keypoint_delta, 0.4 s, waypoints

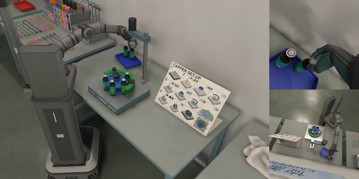R -12 962 1740, -1 100 0, 84 0 54, 18, tips 13 23 104, 20 54 105, 5 54 105. Base. Camera 1082, 1 63 77, 100 -1 0

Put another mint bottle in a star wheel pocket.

R497465495512501506487501491t501509497i500495499m501494499 B500500500
